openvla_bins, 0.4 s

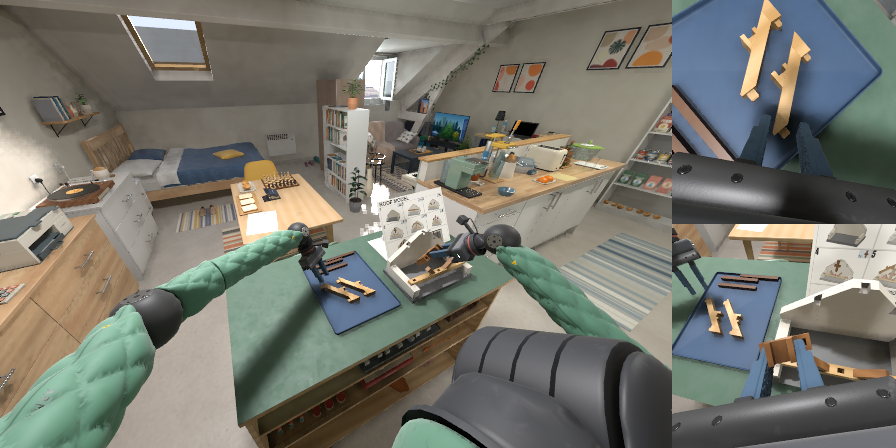R 357 99 798, -50 26 82, 68 -46 57, 25. L -51 213 919, 45 85 28, -44 48 -76, 32. Base. Camera 1610, 0 -84 -54

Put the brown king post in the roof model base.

162 121 131 87 170 131 0 128 128 128 128 128 128 74 128 128 128
